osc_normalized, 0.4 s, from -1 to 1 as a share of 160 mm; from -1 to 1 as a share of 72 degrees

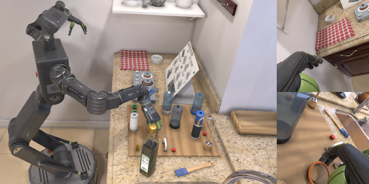R 463 -504 44, 0 0 -100, 30 -95 0, 54, tips 16 11 125, 24 79 125, 6 79 125, -10 40 59, -21 40 54. L 259 402 251, 0 -1 -100, -100 0 0, 96, tips 15 12 123, 21 -106 124, 4 -106 125, -13 -107 122, -28 -104 102. Base. Camera -95 -1439 1022, 36 74 -57, 92 -39 7

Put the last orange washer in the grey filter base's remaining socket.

[0.049, 0.537, 0.206, 0.000, -0.003, 0.136, 0.19, 0.000, 0.000, 0.000, 0.000, 0.000, 0.000, 0.000, 0.000, 0.000, 0.001, 0.008, -0.016, -0.004, 0.003, -0.012, -0.001, 0.000, 0.000, 0.000, 0.000, 0.000, -1.00, 0.000, 0.000, 0.000, 0.000, 0.000, 0.000, 0.000, 0.000, 0.000, 0.000, 0.000, 0.000, 0.000, 0.000, 0.000, 0.000, 0.000, 0.000]
